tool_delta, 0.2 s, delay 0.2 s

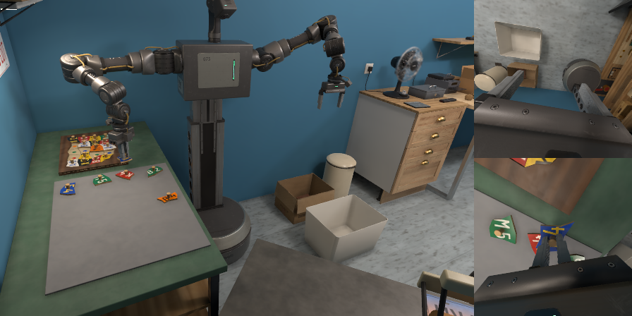R -475 637 1209, 0 100 0, 39 0 92, 14. L 494 461 1500, 0 100 0, -94 0 -35, 110. Base. Camera 718, 2 46 89, 100 -4 0

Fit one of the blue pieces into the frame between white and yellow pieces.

R613546500500500533495 L500500500500500500500 B500500500
